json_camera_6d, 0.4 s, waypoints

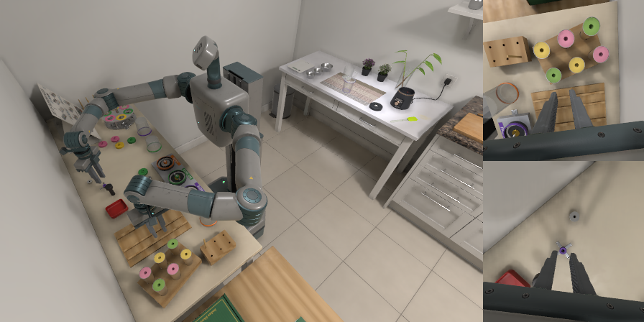R -712 87 1268, 0 69 72, 11 -72 69, 27. L -311 264 950, -1 69 73, -78 45 -44, 27. Base. Camera 1048, 0 -69 -72
{"right": {"position": [-0.712, 0.087, 1.268], "rotation": [-0.994, -0.076, 0.077, 0.108, -0.719, 0.687], "gripper": 0.027}, "left": {"position": [-0.311, 0.264, 0.950], "rotation": [0.629, 0.568, -0.531, -0.778, 0.453, -0.437], "gripper": 0.027}, "base": [0.000, 0.000, 0.000]}

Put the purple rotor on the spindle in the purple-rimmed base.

{"right": {"position": [-0.711, 0.123, 1.303], "rotation": [-0.995, -0.075, 0.068, 0.101, -0.723, 0.683], "gripper": 0.027}, "left": {"position": [-0.311, 0.264, 0.950], "rotation": [0.629, 0.568, -0.531, -0.778, 0.452, -0.437], "gripper": 0.027}, "base": [0.000, 0.000, 0.000]}
